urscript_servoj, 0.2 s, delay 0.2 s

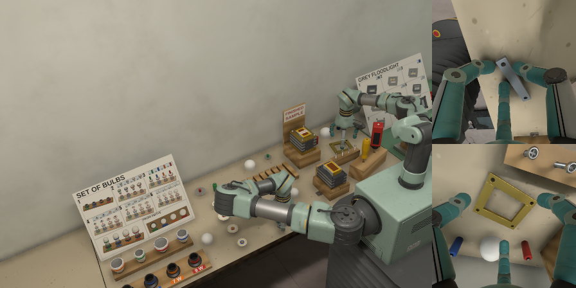R joints 88 31 -103 53 -110 92 98, 637 -306 56, 0 0 -100, 24 97 0, 101, tips 0 -58 147, 50 29 147, -50 29 147. L joints 91 44 -117 124 -127 81 83, 388 202 15, 0 0 -100, 92 40 0, 30, tips 0 23 147, 20 -12 147, -20 -11 147. Torso joints 344. Base. Camera -520 794 1344, 72 -28 -63, -44 -89 -12
servoj([1.5381, 0.5422, -1.7996, 0.9316, -1.9264, 1.6141, 1.7130]) # right
rq_move(75) # right
set_thumb([0.000, -0.058, 0.147]) # right
set_index([0.050, 0.029, 0.147]) # right
set_middle([-0.050, 0.029, 0.147]) # right
servoj([1.5967, 0.7723, -2.0343, 2.1634, -2.2186, 1.4104, 1.4463]) # left
rq_move(201) # left
set_thumb([0.000, 0.023, 0.147]) # left
set_index([0.020, -0.012, 0.147]) # left
set_middle([-0.020, -0.011, 0.147]) # left
set_torso([0.344])
set_base([0.000, 0.000, 0.0000])

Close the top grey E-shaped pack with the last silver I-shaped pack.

servoj([1.5378, 0.5409, -1.7998, 0.9294, -1.9261, 1.6146, 1.7117]) # right
rq_move(74) # right
set_thumb([0.000, -0.059, 0.147]) # right
set_index([0.051, 0.030, 0.147]) # right
set_middle([-0.050, 0.030, 0.147]) # right
servoj([1.5929, 0.7709, -2.0364, 2.1614, -2.2228, 1.4100, 1.4500]) # left
rq_move(224) # left
set_thumb([0.000, 0.019, 0.147]) # left
set_index([0.013, -0.008, 0.147]) # left
set_middle([-0.013, -0.007, 0.147]) # left
set_base([0.000, 0.000, 0.0003])
